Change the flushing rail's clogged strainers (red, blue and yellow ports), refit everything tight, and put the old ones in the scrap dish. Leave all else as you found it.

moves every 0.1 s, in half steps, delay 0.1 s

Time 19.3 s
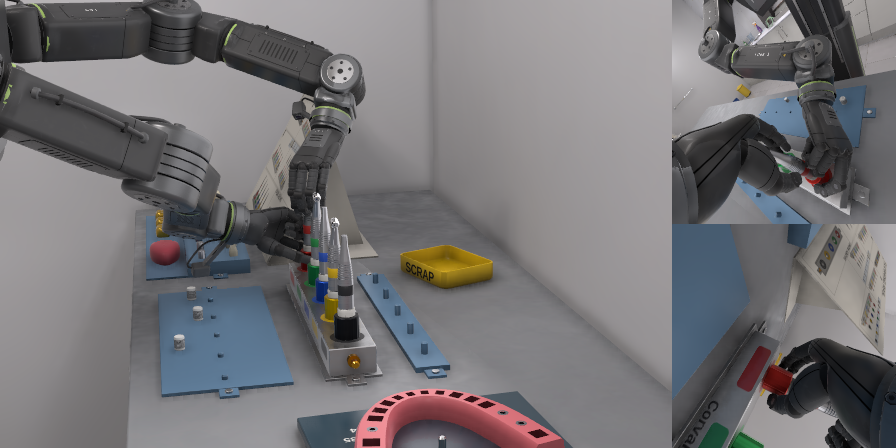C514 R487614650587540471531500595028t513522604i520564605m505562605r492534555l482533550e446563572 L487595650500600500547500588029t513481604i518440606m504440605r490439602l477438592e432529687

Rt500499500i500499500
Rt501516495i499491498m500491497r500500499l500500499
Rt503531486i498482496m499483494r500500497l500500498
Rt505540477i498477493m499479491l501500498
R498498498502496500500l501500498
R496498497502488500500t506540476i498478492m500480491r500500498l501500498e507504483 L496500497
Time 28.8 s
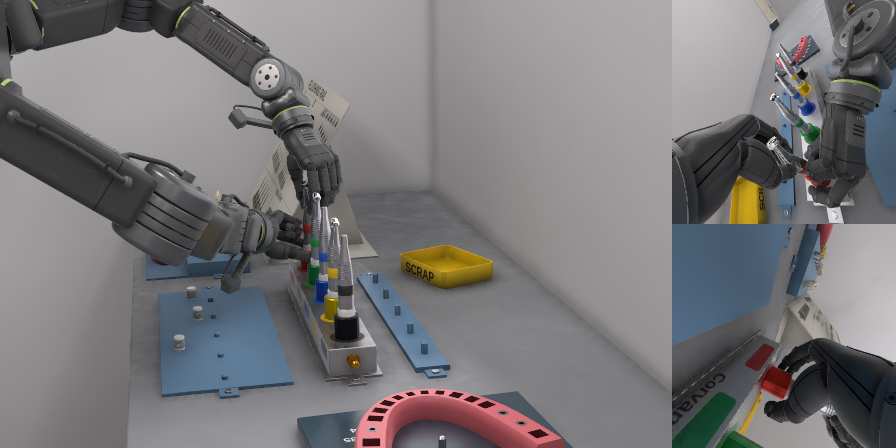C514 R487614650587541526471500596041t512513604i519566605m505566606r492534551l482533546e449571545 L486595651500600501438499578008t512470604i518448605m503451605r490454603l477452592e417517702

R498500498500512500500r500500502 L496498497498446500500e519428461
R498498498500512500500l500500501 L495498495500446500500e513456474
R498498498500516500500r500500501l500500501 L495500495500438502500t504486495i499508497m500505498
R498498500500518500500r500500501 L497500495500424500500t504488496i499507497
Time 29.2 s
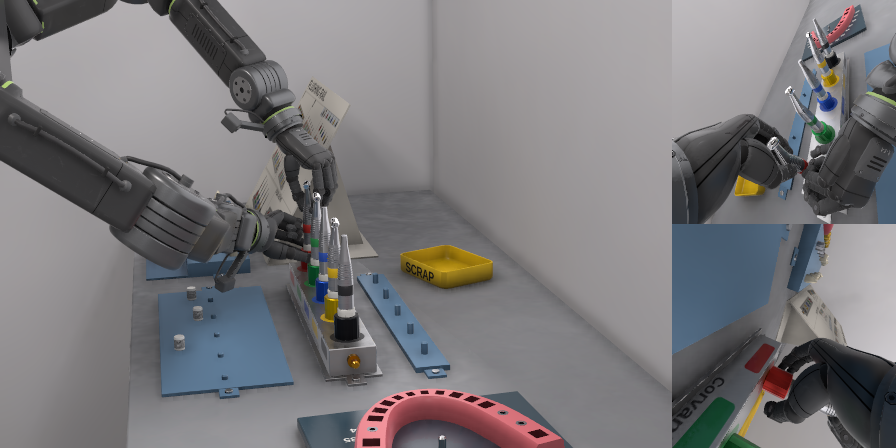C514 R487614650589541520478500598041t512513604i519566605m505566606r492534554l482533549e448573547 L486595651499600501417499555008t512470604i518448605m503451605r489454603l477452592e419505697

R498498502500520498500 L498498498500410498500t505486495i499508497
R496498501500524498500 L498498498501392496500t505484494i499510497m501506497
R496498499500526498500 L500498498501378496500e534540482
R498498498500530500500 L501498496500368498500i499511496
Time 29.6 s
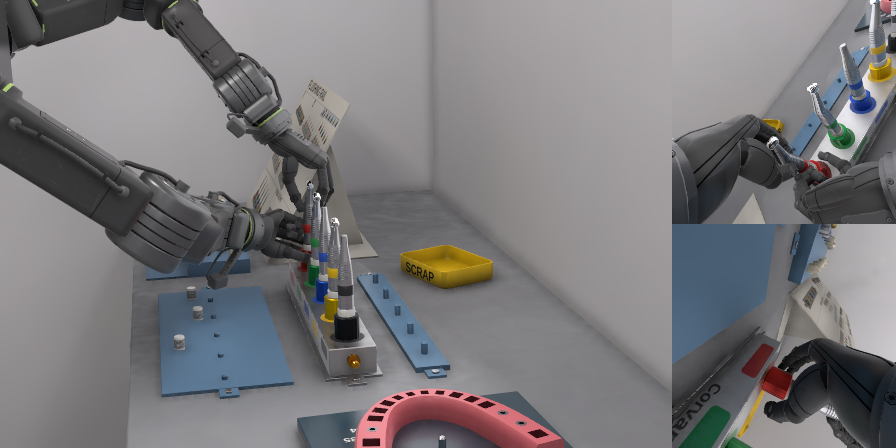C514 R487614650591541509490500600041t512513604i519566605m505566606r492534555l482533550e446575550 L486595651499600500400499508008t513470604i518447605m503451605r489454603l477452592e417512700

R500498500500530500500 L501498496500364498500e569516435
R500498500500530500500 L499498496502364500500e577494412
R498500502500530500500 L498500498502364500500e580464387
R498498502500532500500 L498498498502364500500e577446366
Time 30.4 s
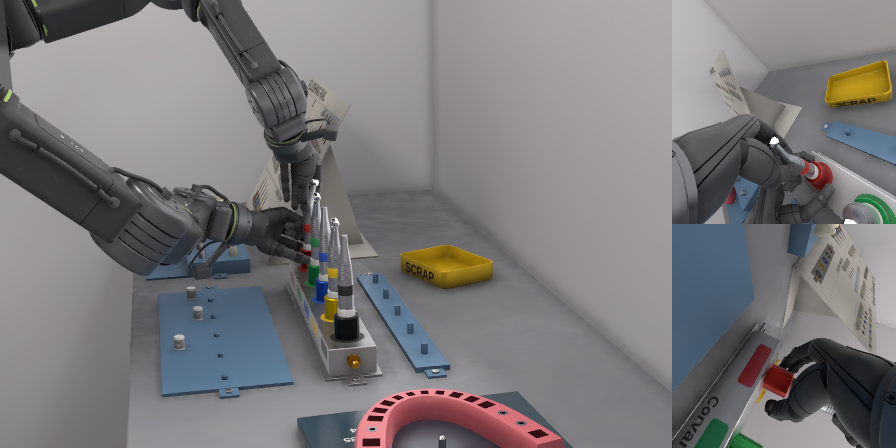C514 R487614649589541478524500597035t512516604i520563605m505562605r492534555l482533550e439578563 L486595650500600500483499401008t512471604i517449604m504452604r490454603l477452592e437506671

R500500500500514500500t500504500i500501500m500501500 L498498500502436500500e518502444
Ri500501500r500500501 L498498500500462500500
R498500500500504500500t500504500
Rt500504500
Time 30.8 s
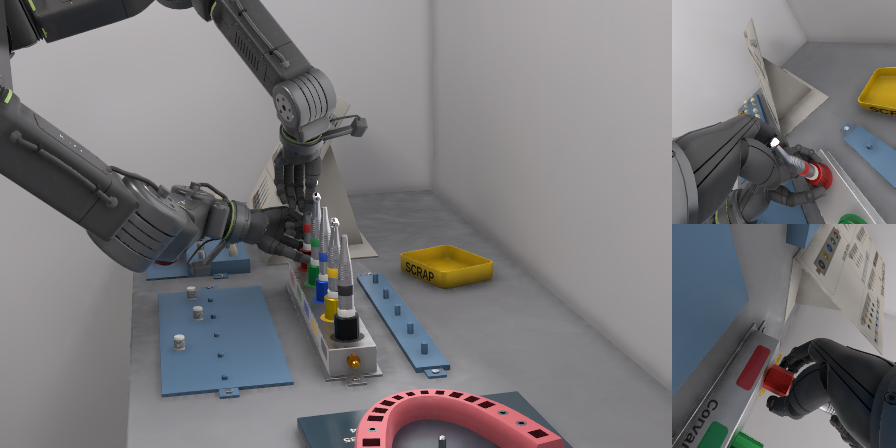C514 R487614649587541472531500595031t512520604i520564605m505562605r492534555l482533550e437578567 L486595650500600500518500402008t511471604i518449604m503452605r490454603l477452592e440506661

Rt500504500
Rt500504500
Rt500499500i500499500 Lt507481493
Rt501506498i500496499m500497499r500500499l500500499
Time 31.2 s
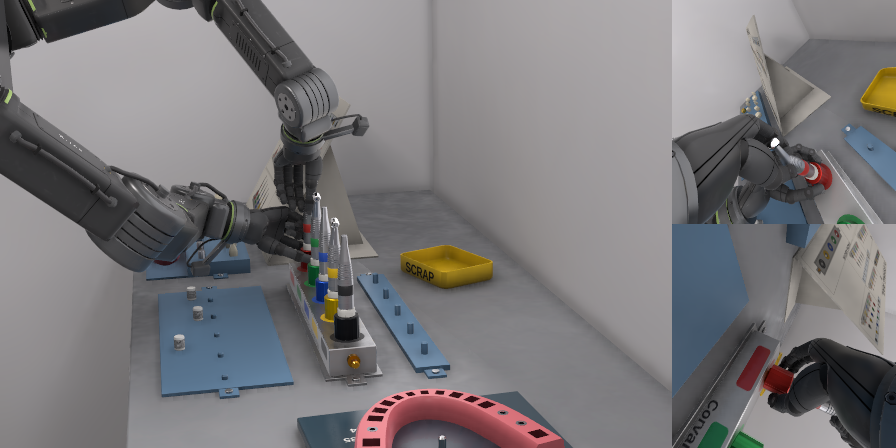C514 R487614649587541471532500595028t512523605i520564605m505563605r492534555l482533550e436578567 L486595650500600500520500402008t511471604i518449604m503452605r490454603l477452592e441506660

Rt501511497i500494499m500495499r500500497l500500498
R500500502t501508498i500496499m500496499l501500498
Rt501508498i499496500l501500498
Rt501511497i499495499m500496499r500500498l501501498
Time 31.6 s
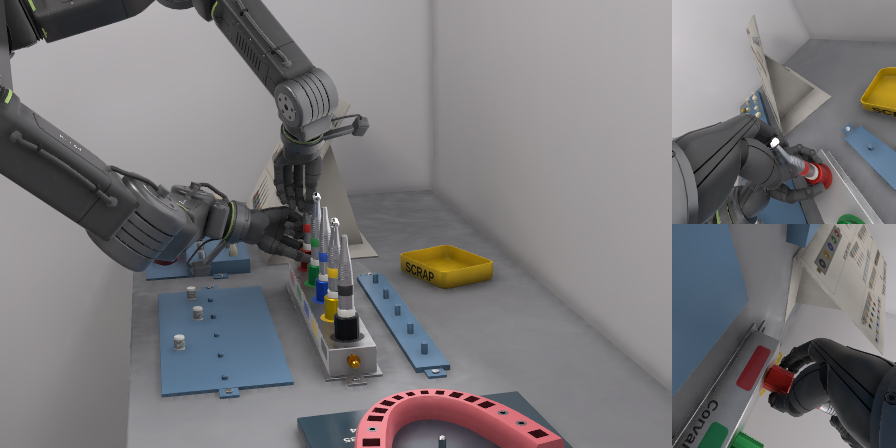C514 R487614650587541471532500595025t513524604i520562605m505561605r492534553l482533548e436578567 L486595650500600500520500402008t512471604i518449605m503452605r490454603l477452592e441506660

Rt501513496i499494499m500495499r500500498
Rt502515496i500493499m500494499r500500498l500500498
R498498502t502517495i500493499r500500498l500500498
Rt502519494i499492499m500493498r500500498
R498498502500498500500t502519493r500500498l500500498 L498498500500506502500t503490497i499505498m500502499
R498498500500496498500i499492498r500501498 L498498500500518502500t499500500i500501500m500501500
R498498500500490498500l500501499 L498498500500540502500t500501500i500499500m500499500r500499500l500499500
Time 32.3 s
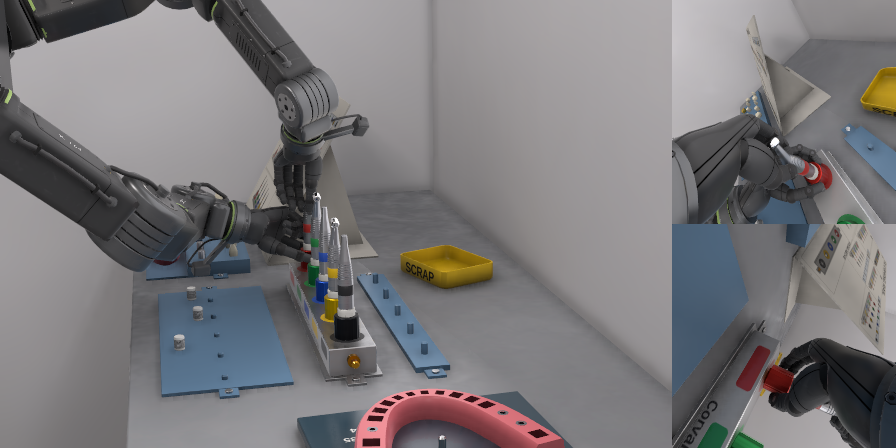C514 R487614650587541471531500595024t512524604i519561605m505560605r492534549l482534545e436578567 L486595650500600500519500402008t512471604i518449605m503452605r490454603l477452592e441506660

R496498499500484500500l500501499 L496498499500566502500t500501500i500498500m500498500r500498500l500498500
R496498499500478500500 L496498499500592500500t501501500i500498500m500497500r500497500l500497500e478476543
R496498499500474500500r499501499l500501499 L496500499500612500500t500502500i500497500m500497500r500496500l500496500e470480564
R496498499500472500500 L494500497498626500500t500508500i500492501m500490500r500491500l499489500e459504600
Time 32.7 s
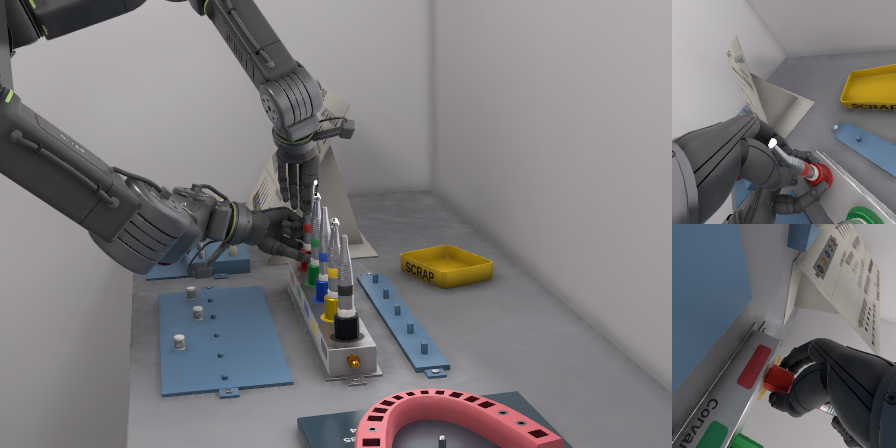C514 R487614650588541478525500597024t512524604i520561605m505560605r492535548l482534543e438578564 L487595650500600501489500401013t512474604i518447605m503450605r489452603l477450592e439502663

R496498499500470500500 L494500497498632502500t500509499r500491500l500490500e445534632
R496498499500470500500 L494498497498636502500t500507500i500496500r500491500e429566654
R496498499500470500500 L496498499498636500500t500502500l501496499e415584653
R496498499500468500500 L496496501498636498500e405592639
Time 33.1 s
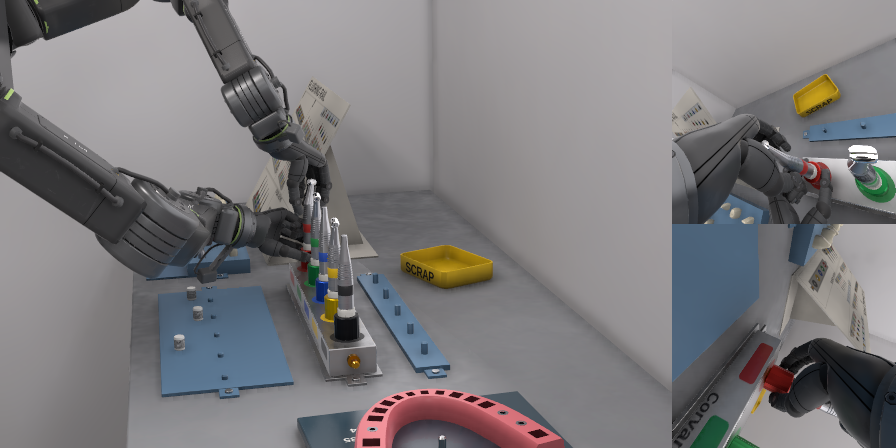C514 R487614650591541492509500600024t512524604i520561605m505560605r491536547l482535543e442578557 L486595650498600500426499433029t512482604i518440606m503441605r489442603l477440592e431505682

R496496497500468500500 L497496504499634496500l500499500e411574608
R496498497500470500500 L497498504499632496500e425552578
R494498497500470500500 L497498504498626498500e449528546
R494498497502472500500 L498498502498620498500e471510523
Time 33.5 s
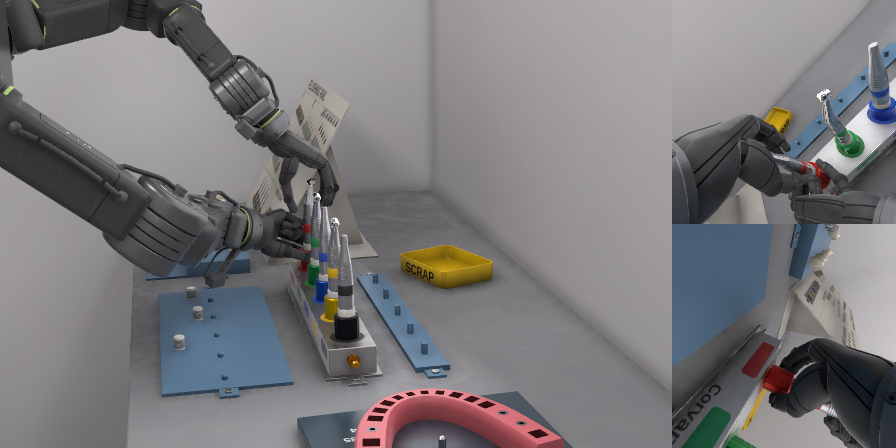C514 R487614650591541508492500600024t512524604i520561605m505559605r491536547l482535543e445575551 L486595650498600501400498502029t512482604i518440605m503440605r489440603l477438592e418517701

R494498497502474500500 L502496502498610498500e485520514
R494498497500476500500 L504494501497602495500e492550511
R494496499500476500500 L502494500496604497500
R494498499500474500500 L498496500496614499500
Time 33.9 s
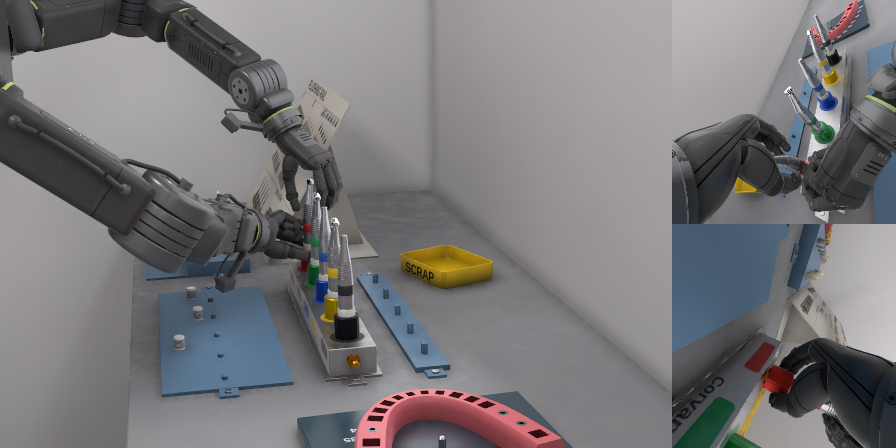C514 R487614650589541521477500597024t512524604i520561605m505559605r491536547l482535543e448573547 L486595650499600502421498561029t512482604i518440605m503440605r489439603l477438592e413520705

R494496497500472500500 L496496497496626499500t500495500i500504500m500505500r500506500l500504500
R494498497500468500500 L497496493496634499500
R494498497500470500500 L497496493496632499500i500504500m500505500r500506500l500504500
R494498497500472500500 L497496495496622499500t500496500i500504500m500505500r500506500l500505500e579518423
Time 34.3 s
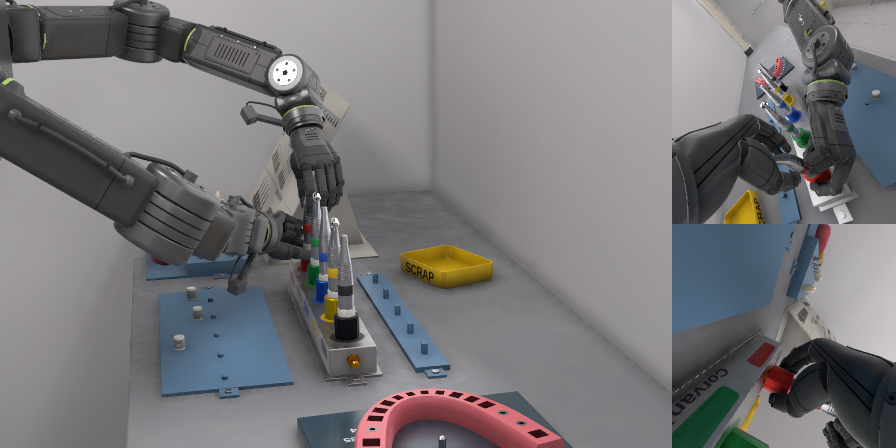C514 R487614650585541534463500593024t512524604i520561605m505559605r491536547l482535543e450570544 L486595651499600502476498597023t512479604i518443605m503443605r489444603l477441592e418532702

R494496497500476500500 L497496495498604500500t500496500i500504500m500505500r500506500l500505500e571492424
R494496497500482500500 L494496497498580500500i500504500m500505500r500506499l500506500e561472432
R494496499500488500500t502511497i500496500m500496499 L496496497500548498500t500496500i500504500m500505500r500506499l500506500e546462449
R494496499500496500500t500501500i500499500m500499500 L496496499502510498500t500501500i500504500m500505500r500506500l500506500
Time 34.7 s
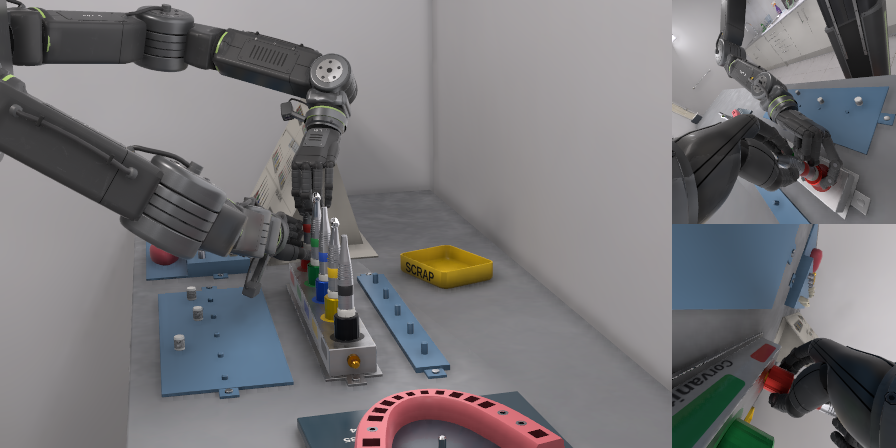C514 R488614650579541545450500587024t512524604i520561605m505559605r491536547l482535543e452568542 L486595650500600499536501593014t512475604i518447605m503449605r489451602l477446592e428533691

R492496501500504500500t500499500i500501500m500501500 L498496500502474498500i500504500m500505500l500506500
R494498501500514500500t500499500i500502500m500502500 L496496499502440500500i500499500m500506500r500504500l500506500
R494498501500520500500t500499500i500502500m500502500e493508507 L498498502502412500500t500495499i500501500m500501499r500502500l500504500e454480553
R496498501500526500500t500499500i500503500m500503500 L498498502502388500500t501487497i500505498m501503498
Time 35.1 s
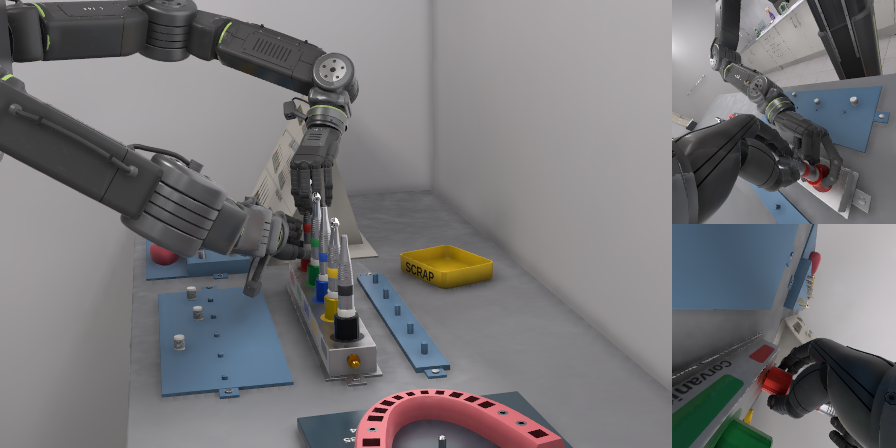C514 R487614650579541545451500587028t512521604i520562605m505560605r491536547l482535543e452568542 L486594650500600500532500595012t513476605i518450605m503454606r489456602l476454592e429528691

R498498502500528500500t500493500i500505500m500505500r500499502l500499501 L498500502500376500500t502480493i499510496m501504496e437454558
R498498500500530500500t501492499i500503500m500504500r500498505l500498504 L496498501500370498500t503479492i499511495m501507496e440456550
R498498500500528500500t501493500i500501500r500500504l500499503 L496498499498378498500i499512496m501509496e455452532
R498498500500524498500t500497500i500499500r500500502l501498503 L497498495498398498500t504482494
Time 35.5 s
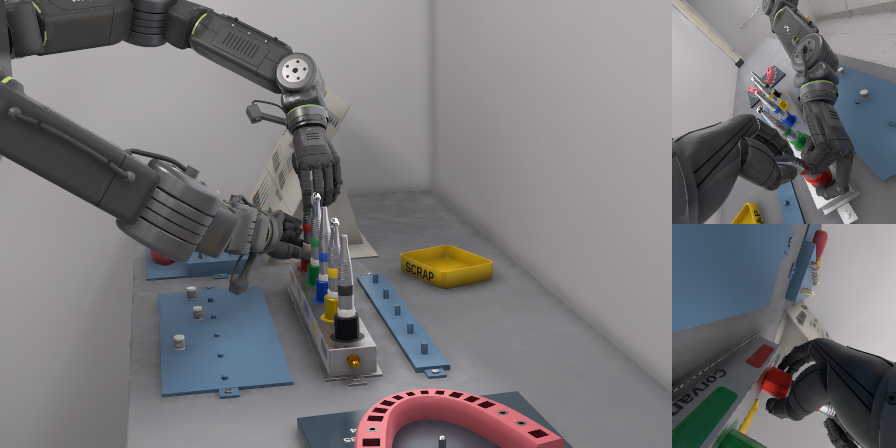C514 R487614650585541533464500593038t512515604i520566605m505565605r491535549l482534544e450570544 L486595650500600502469498595008t511472604i518449605m503452606r489457602l476456592e419522700

R498500500500518498500r500500502l501499504 L497498495496418497500
R498500500500516498500t500501500 L497498495498432498500m500510495
R498498498500514500500 L494498497498440500500e522418455
R496498497500516500500r500500502 L492500497500436502500t506481493e507470483
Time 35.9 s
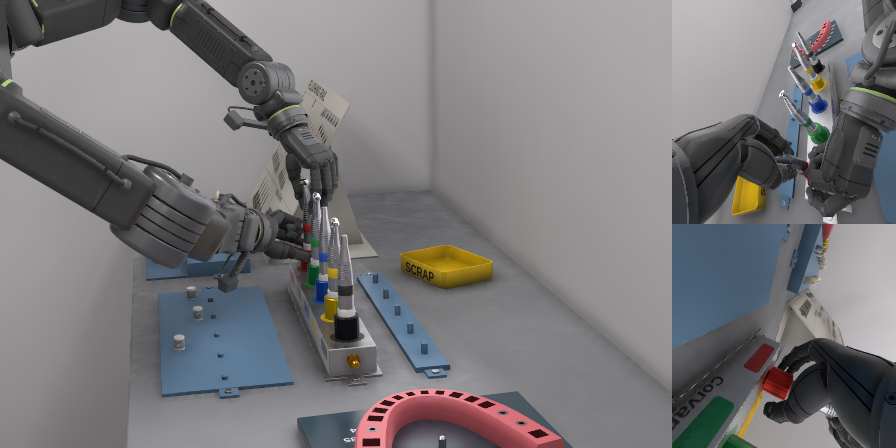C514 R487614650589541522475500597041t512512604i520566605m505566605r491534552l482532549e448572547 L487594650500600501425500566008t511472604i518450605m504452606r489457602l476456592e417511700

R496498497500518500500 L494500497500424502500e493528515
R496498501500520500500r500500502 L496500497500412500500
R495496503500522500500 L498498500501396496500
R496498501500526500500 L498498498501380496500e531544485
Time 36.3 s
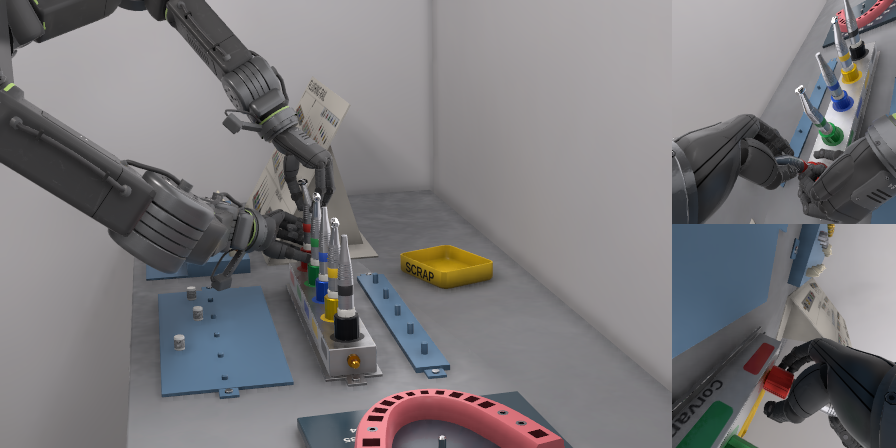C514 R487614650590541514485500599041t512513604i520565605m505566605r491534554l482532550e447574549 L486594650498600501406498533008t511472604i518450606m503452606r489457602l476456592e417509699

R498498500500528500500 L498498498501370496500
R500498500500530498500 L499498496500364498500e566516439
R500498500500530498500 L499500496500364498500e576500416
R498500500500530500500 L497500495500364500500t506482493i498513494m501508496e581468389
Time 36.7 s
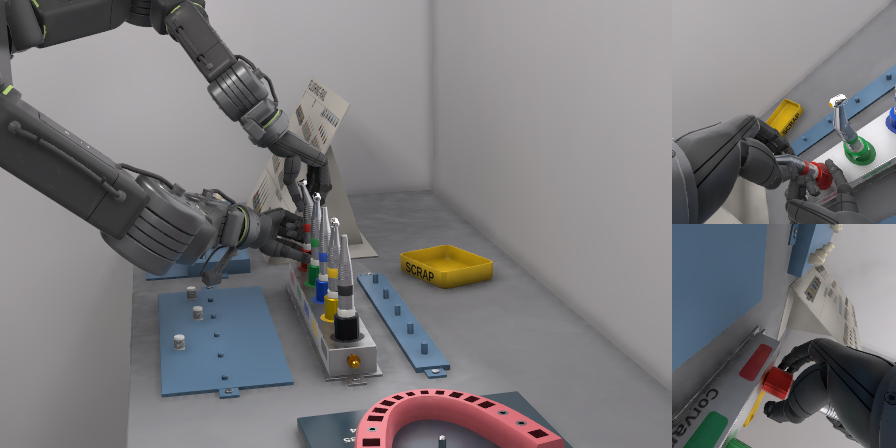C514 R487614650591541500500500600040t512513604i520565605m505566605r491534555l482532550e444576554 L486594650500600500406500466008t512472604i519450606m503453606r489457602l476456592e423515696

R498498500500530500500 L496500497502364500500e579448366
R498498500500532500500t500502500i500499500m500499500 L496500497502364502500e569442356
R498498500500530500500t500505500i500495500m500495500 L498498498502370500500e554462370
R498498502500526500500 L499498496502382500500m500506498e542488394
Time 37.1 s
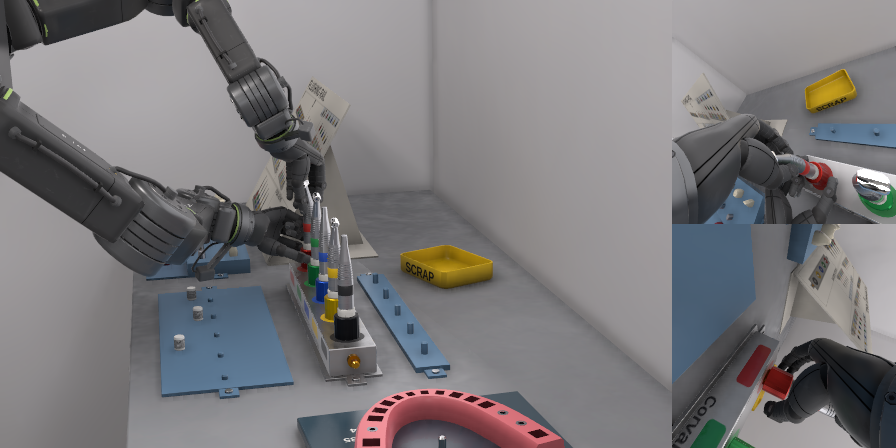C514 R487614650590541485517500599040t512513604i520565605m505566605r491534555l482532550e440578561 L486595650500600499455499411008t514472604i518450605m504454605r489457602l476456592e435508677

R500498502500520500500t500504500i500496500m500495500 L499498496502406500500e529500420
R500498502500516500500t500504500i500501500m500495500 L499498496500430500500t503483494i500511496m500505498e522502437
R498500500500508500500t500504500 L498498498500468500500t501493498i500505499m500502499
R498500498500500500500t500504500m500498500 L498498498500502502500t501500500i500499500m501499500
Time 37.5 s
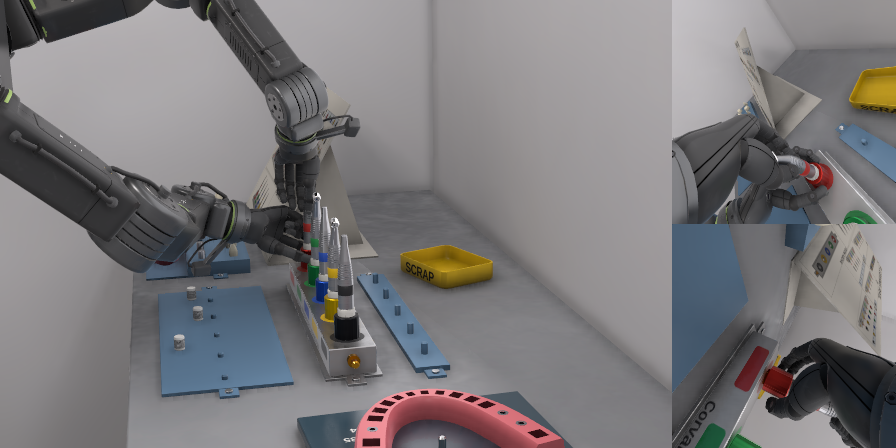C514 R487614650587541473529500596030t513518604i520562605m505560605r491534555l482532550e437578566 L486594650500600500510500401008t513472604i517450605m503454605r489457602l476456592e440505662

R498500498500490500500t500504500m500501500 L498498498500540502500t501501500m501499500r500499500l500499500
R499498496500482500500t500504500 L498498498500570502500t501502500i500498500m501498500r500497500l500497500e484482530
R497498495500476500500t500504499i500497500m500496499 L498498498500598500500t501502500i500498500m500498500r500496500l500496500
R499498496500474498500t501512497i499493499m500492498r500500498l500501499 L496500497500616502500t501504500i500496500m500495500r500494500l500495500e466484575
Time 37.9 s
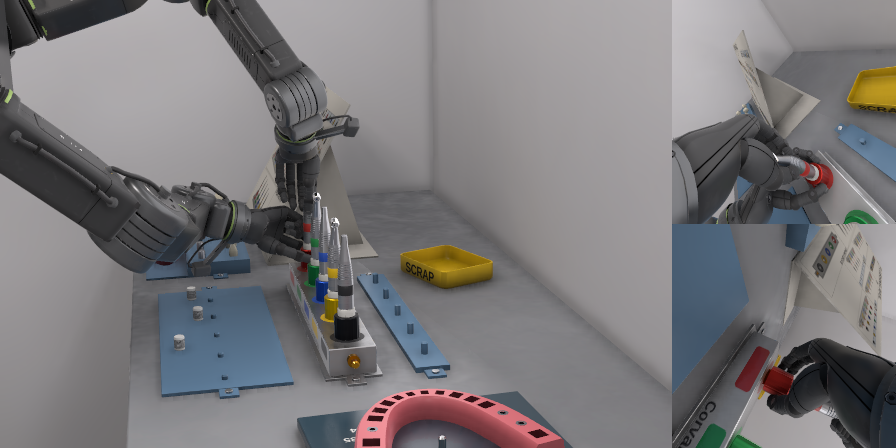C514 R487614650588541475527500596028t513521605i520563605m505560605r491534555l482532550e438578565 L486594650500600500498500400012t513475604i518448605m504453606r489457602l476455592e439503662

R499498496500472498500t502519493i499490498m500489496l501500498 L494500497500628502500t500508500i500491500m500488499r500488500l500487500e455512610
R499498496500470500500t502519493r500500498 L495500495498632502500t499506500i500493500m500488499l500488500e441546642
R496498497500468500500t502520493i499491498m499489496r500500498l501500498 L497498495498634500500i500496500m500492500r500491500e427574655
R496498497500468500500t501519494r500500498l500500498 L496498497498634498500r500494500l501494499e413592651
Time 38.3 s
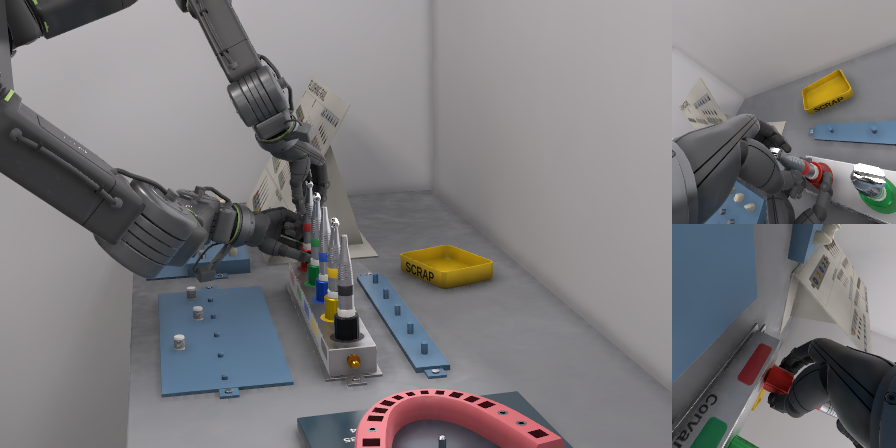C514 R487614650591541489512500599024t513523604i520561605m506558605r492534553l483533548e441578559 L486595650498600500436499424027t514481605i518441605m504442605r489446602l476443592e433503677

R496498497502470500500r500500498 L498496502499634496500t499500500e407586629
R497498495502470500500r500500498l500500498 L497498504499634496500e415572598
R497498495500470500500 L497498504498630498500e428542570
R497498495500472500500r500500498l500501498 L498498502498626498500e454522540
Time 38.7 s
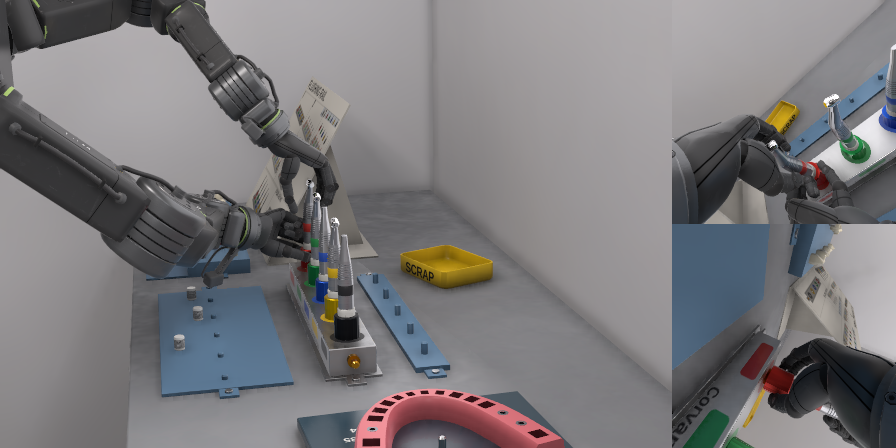C514 R487614650591541505495500600024t512523604i519560605m505558605r492534551l482533546e444576552 L486595650498600500401498489030t513482605i518440605m504439605r489440602l477438591e420516699

R497496495500474500500 L500496502498618498500e476510520
R497498495502476500500 L502496500498608498500e488528512
R496496497500476500500r500501498l500501499 L504494501496600497500e492558511
R497498495500474500500 L502496498496604497500
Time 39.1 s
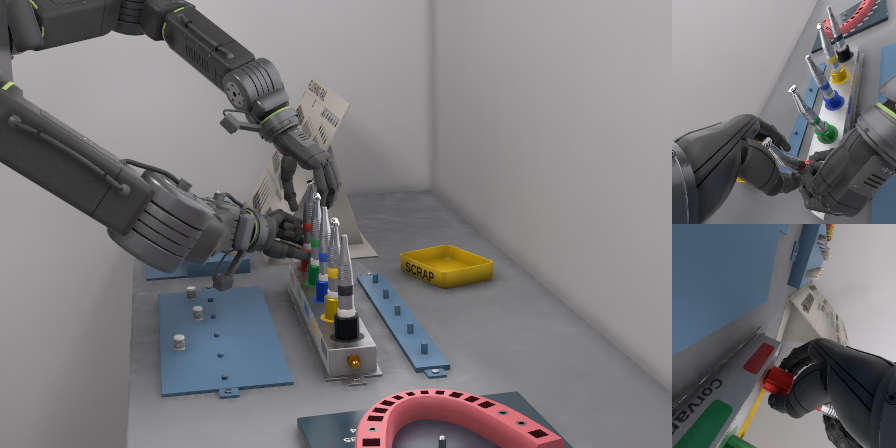C514 R487614650589541519479500598024t512523604i519560605m505558605r492534549l482534544e447573548 L486595650499600502416498554030t512482605i518440605m504439605r489440602l477437591e413519704

R497496495500472500500 L498496498496618499500t500498500i500501500m500502500r500502500l500502500
R497496495502470500500 L496498497496630499500t500494500i500505500m500505500r500506500l500506500
R497496495502470500500 L497496493496636499500m500505500
R497498495500472500500 L497496493496630499500t500495500i500505500m500506500r500506500l500505500e574532430
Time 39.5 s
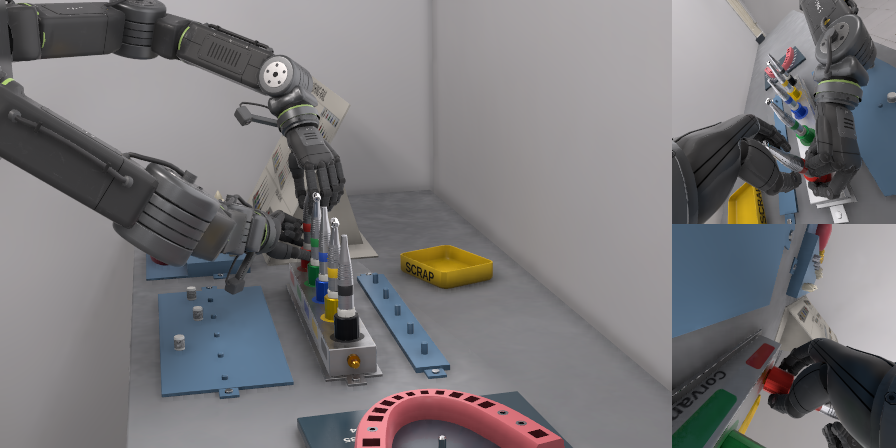C514 R487614650586541532465500594024t512522604i519560605m505557605r492535548l482535543e450571544 L486595651499600502463498593026t512480605i518441605m504441606r489442602l477439591e416530703

R497498495500474500500 L497496493496618499500t500496500i500505500m500506500r500506500l500505500e580510421
R496496497500478500500 L495496495498596500500t500496500i500505500m500506500r500506500e568486427
R496496497500484500500 L497496495500572498500t500496500i500505500m500506500r500506500l500504500e561468434
R496496497500490500500 L496496497502544498500t500500499i500505500m500506500r500506500l500504500e544460451
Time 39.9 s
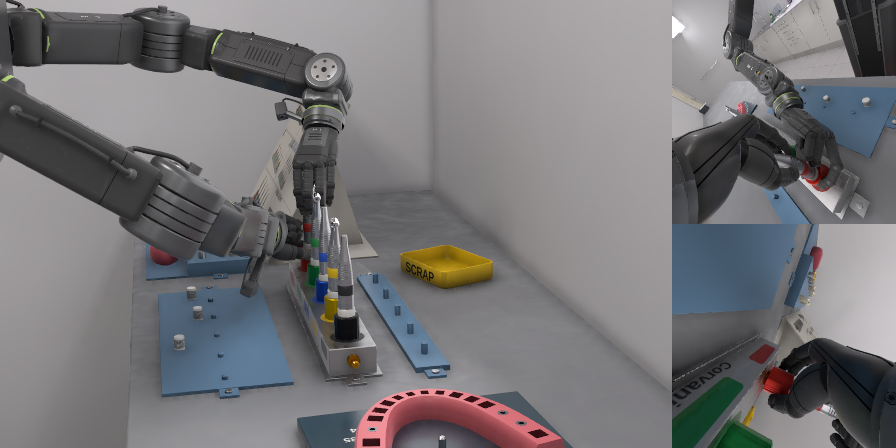C514 R487614650580541544451500587024t512522604i519560605m504557605r492535547l482535543e452568542 L486595650500600499529501596014t513475605i518448605m504448606r489450603l477446591e427534693

Li500506500m500506500r500506500l500504500
Lt499499500i500501500m500506500l500504500
L498498502t500492499i500503499m500501499l500507500
Lt501483496i499507497m500502498
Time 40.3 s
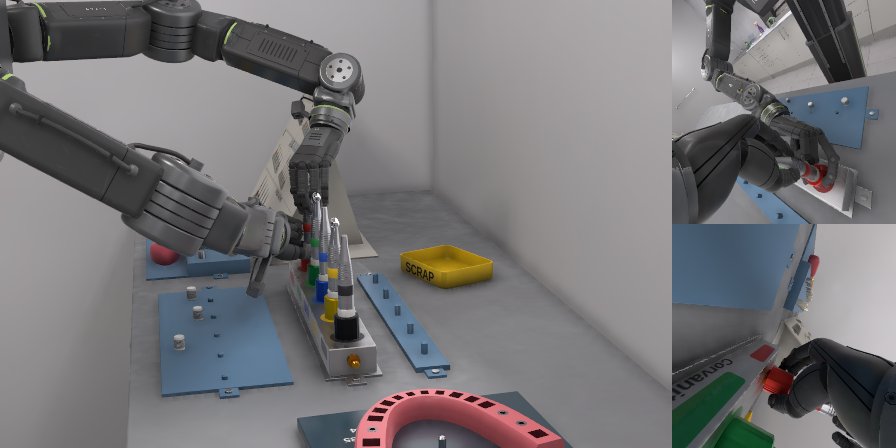C514 R487614650578541548447500585024t512522604i519560605m505557605r492535547l482535543e452567542 L486594650500600499547501588011t513476604i518451606m504454607r489456603l477451591e431528687

Lt502479492i499511495m500504496
Lt501482493m500506496
Rt502519494i500493499m500492497r500501499l500501499 Li499513495m500508496r500502500l500502500
R496498499500502500500t501509498i500497500m500496499 L496498497500492500500t501483494m501508497
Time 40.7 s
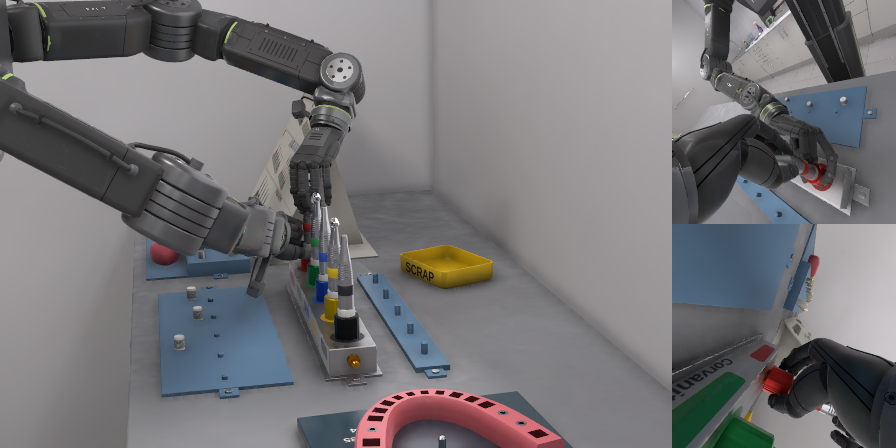C514 R487614651577541548447500585024t512522604i519560605m505557605r492535547l482535543e452567542 L486594650500600500547500588008t513472604i518450606m503453605r489457603l477457591e432528687

R496498499500506500500t500499500i499500500m500501500r500499500l500500501 L496496497500480500500
R496498499500512500500t500499500i500501500r500499501l500499501 L496498497500454500500
R496498499500518498500t500499500i500502500m500502500 L496498499500430500500
R496498499500522498500t500499500i500503500m500502500 L496498499500404500500t502481493i500513495e444480559
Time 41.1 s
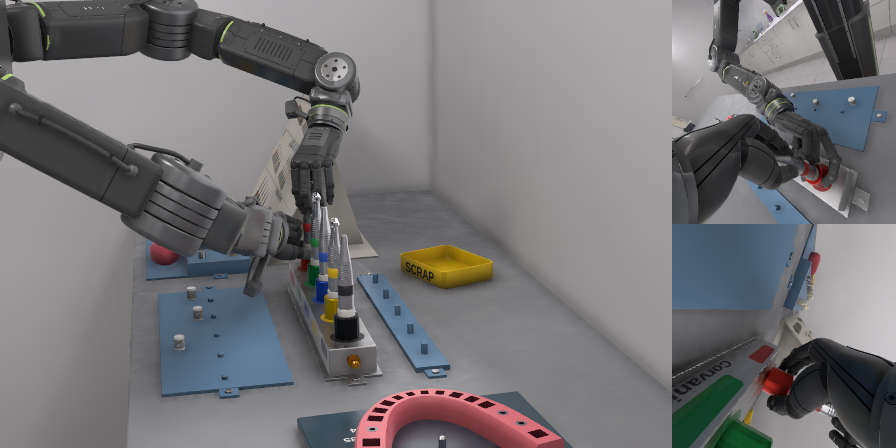C514 R487614651579541545450500587028t512520604i519561605m505559605r492535548l481535544e452567542 L486594650500600500534500594008t512473604i517451605m503453606r489459603l477458591e430528689

R496498499500526500500t500497500i500504500m500504500 L498498500500384500500t503479492i500513495
R498498500500528500500t500492500i500505500m500506500r500500502l501499502 L498498500500374500500m500508496
R498498500500530500500t501492500i501503500r500499505l501498503 L496500499500370498500t504479492e443450544
R498498500500526500500t501496500i501500500l501499504 L496498499498384498500i498513495m501509495e463446524
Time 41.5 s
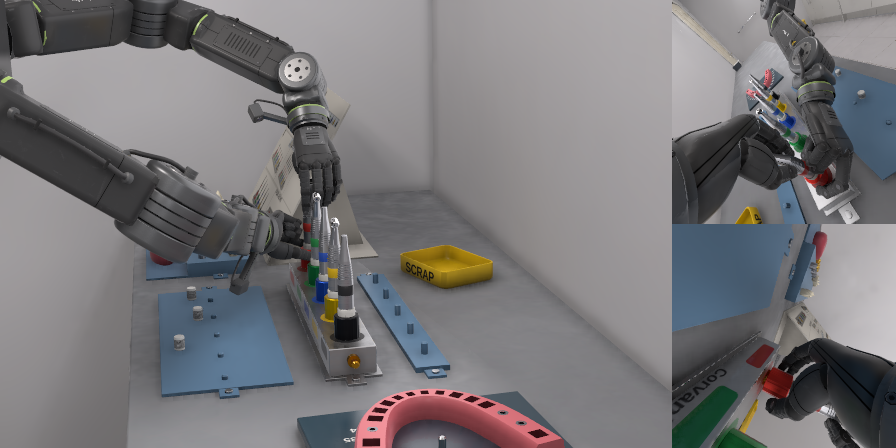C514 R487614650585541533463500593038t512515605i519566605m505564605r492535549l482534545e450570544 L486594650500600501472499596007t511472604i519451606m503453606r489459603l477458591e421524699

R498498500500522500500r500500502l500500503 L496498497498404498500
R498498500500518500500t500501500i500499500m501500500r500500502l500500502 L499498496496424497500t506481493i498514495
R498498500500516498500 L496498497498436500500e522410455
R498498500500514498500l500500501 L494498497500440502500e519434463
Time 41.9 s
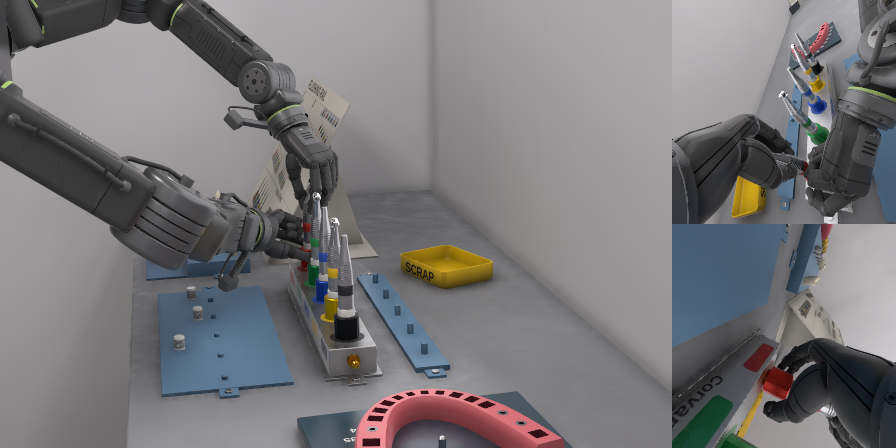C514 R487614650588541523475500597041t513513605i520565605m505566605r492534553l482533548e448572546 L487594650500600500426500568007t512472604i519451606m504453606r489459603l477458591e416513701

R498498498500516500500r500500502l500500502 L493500495500434502500
R498498498500518500500 L495500495500422500500
R496498501500520500500 L496500497500410498500t506481493i497515494m500509496
R496498501500522498500e487508526 L496498497500394498500e513552504
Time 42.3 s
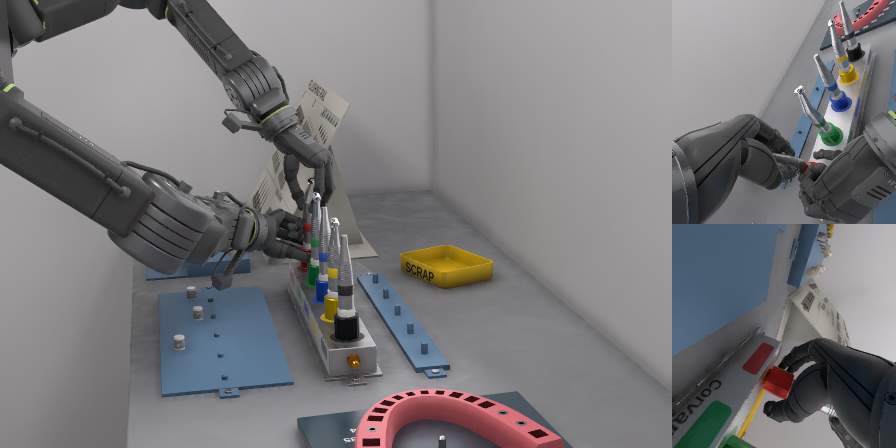C514 R487614650590541515484500599040t513513605i520565605m506566605r492534554l482533550e447574549 L486594650499600501407499536007t510471604i519451606m504451606r489459603l477458591e417507698

R498498500500526500500r500500501 L498498498500380498500
R498498498500528500500 L498498498500370498500e555522455
R498498500500530500500 L498500498500366498500
R498498502500532500500 L496500497502364500500e577492412
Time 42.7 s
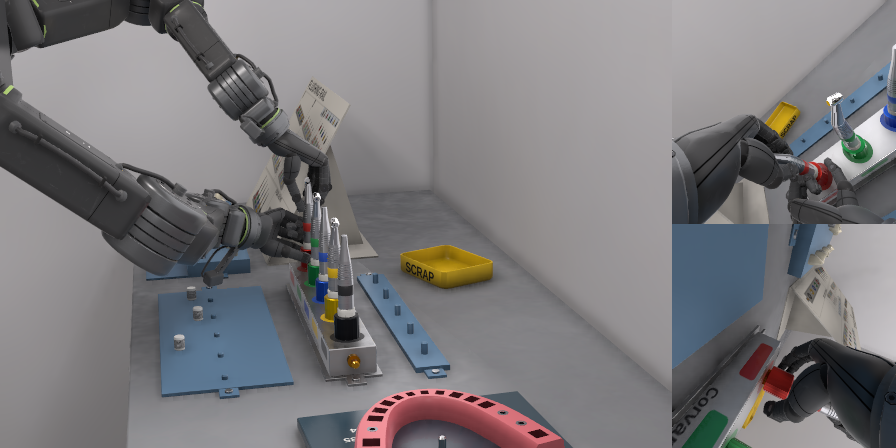C514 R487614650591541501498500600040t513513605i520565605m506566605r492534555l482533550e444576553 L486594650500600500404500472007t514472604i517449606m503454606r489459603l477458591e421514698

R498498502500532500500 L497500495502364500500e582466385
R498498502500532500500 L496500497502362502500e578444364
R498498500500530498500t500503500i500497500m500497500 L496500497502364500500e568444354
R498500500500528498500t500505500i500495500m500495500 L498498498502372500500e552466373
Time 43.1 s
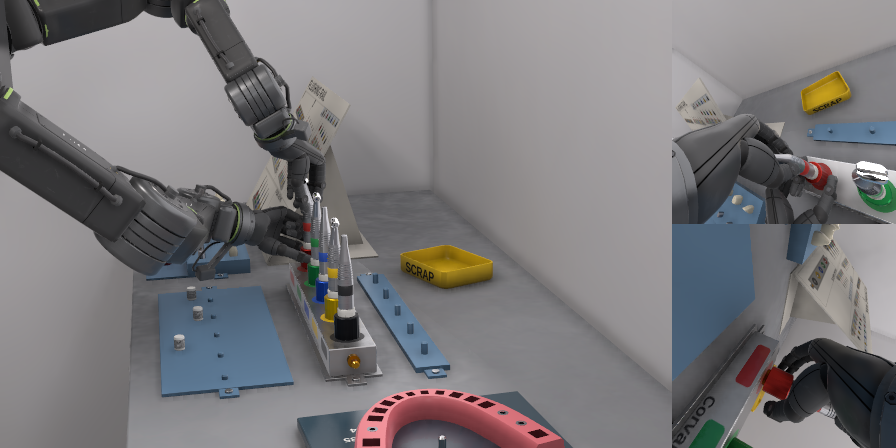C514 R487614650590541485516500599040t513513605i520565605m506565605r492534556l482533550e441578560 L486594650500600499450499414007t515472604i516449606m503455605r489459603l477458591e433510682

R500498500500524500500t500505500m500495500 L499498496502386500500e539490397
R500498500500520500500t500505500i500495500m500495500 L499498496502410500500t500480493i500517493m501506497e528502424
R498498500500514500500t500504500i500501500m500495500 L498498498502438500500t500485495i500513495m501504498e518502444
R498500500500504500500t500504500i500501500m500495500 L498498498500476502500t500495499i500504499m500502499
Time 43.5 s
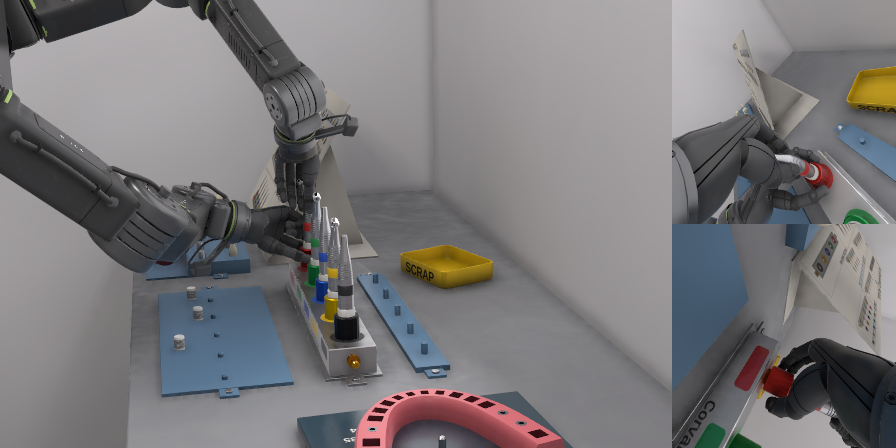C514 R487614650587541473529500596030t513518605i520561605m506559605r492534556l482533550e437578566 L486594650500600500508500400007t514472605i516450606m503455605r489459603l477458591e439505664

R498498498500496500500t500504500m500499500 L498498498500510502500t501500500i500499500m500499500r500499500
R498498498500486500500t500502500 L498498498500548502500t502501500i500498500m500499500r500498500l500498500
R497498495500478500500t500507498i500496499m499495498r500500499l501500499 L496500497500578500500t502501500i500498500m500498500r500497500l500497500e482478533
R497498495500470500500t501515496i499492499m499491497r500500497l501500498 L496498497500606500500t501502500i500498500m500498500r500497500l500496500e474478554
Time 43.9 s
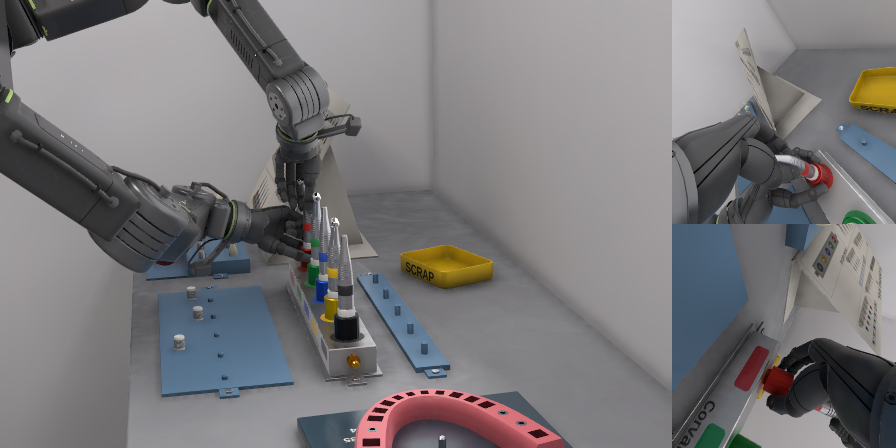C514 R487614650588541475527500596028t513520605i520562605m506559606r492534556l482533550e437578566 L486594650500600500501500400011t515474605i516448606m502453606r489458602l477457591e440504661

R497498495500466500500t502520493i499489498m499488495 L496500497500626500500t500505499i500495499m500493499r500493500l500494500e463500593
R497498495500464500500l501500498 L495500495500636502500t498510499i500491499m500485499r500484500l500484500e448528629
R497498495500462500500t502519494i499489498m500488496r500500498l500500498 L495498495500640500500t498507499i501493499m501487499r500485500e434560651
R494498497502462500500t501518494r500500498 L496498497498640498500t498503500i501496500m501493500l500489500e419582654
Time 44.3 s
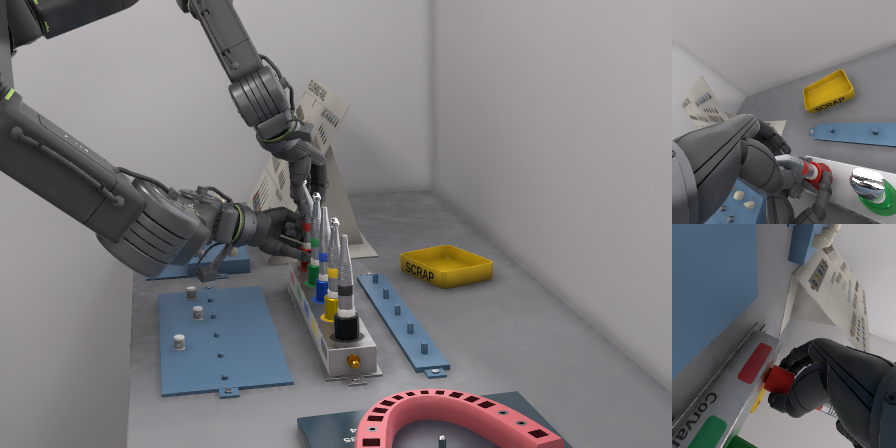C514 R487614650591541492509500600023t513524604i520560605m505557605r492534553l483533548e441578558 L486594650499600500437499422026t514481604i516442605m502443605r489447603l476446592e434502674

R494498497502460500500r500500498l500500498 L496496499498640498500r500495500l500495500e407592644
R497498495500462500500r500500498l500500498 L497496504498640498500e405580619
R497498495500462500500 L497496504498636498500m500501500e419556585
R497498495500466500500r500500498l500501498 L497498504498624498500
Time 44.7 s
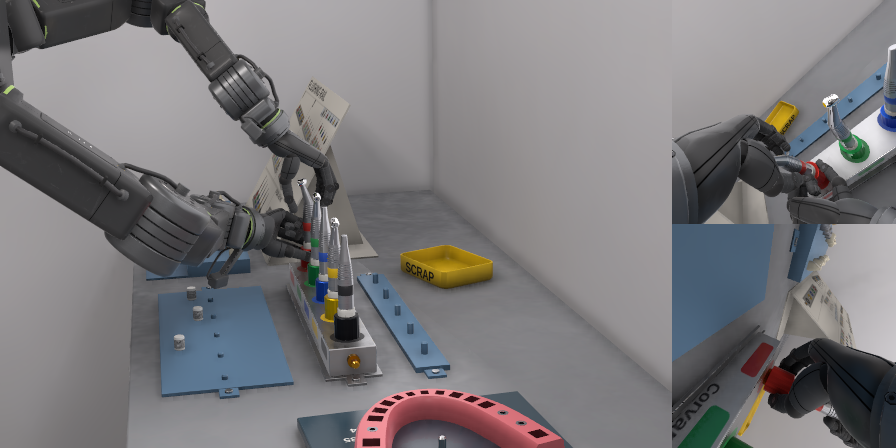C514 R487614650590541512487500599022t513523604i520559605m505556606r492533550l482533546e446575551 L486594649498600500401498490030t513482604i517439605m503439605r489439603l476438592e421515697

R495498495502470500500 L498498502498610498500
R495498495500472500500 L502496500498598498500t500498500i500502500m500502500r500503500l500503500e491488504
R495498495500474500500t502520494i499491498r499501499l500501499 L504496501498592498500t500495500i500505500m500504500r500506500l500505500e495522507
R495498495500474500500 L504496501498590498500i500505500m500504500l501505500e494568513
